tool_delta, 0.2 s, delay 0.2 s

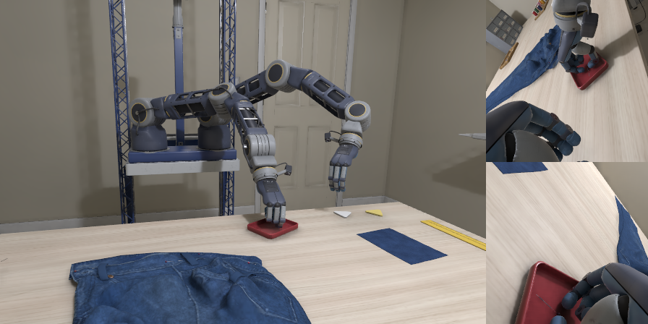R 87 319 786, 0 100 0, 26 0 -97, 5, tips 15 27 91, 15 52 92, 5 36 62, -8 34 55. L 267 238 886, 0 100 0, 57 0 82, 18, tips 13 -24 104, 18 -54 106, 3 -55 106, -11 -55 102. Camera 325, 0 19 98, 100 -1 0

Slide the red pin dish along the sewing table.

R493504472t500501500i500500500m500500500r500500500 L500500500500500500501t500500500i500500500m500500500r500500500
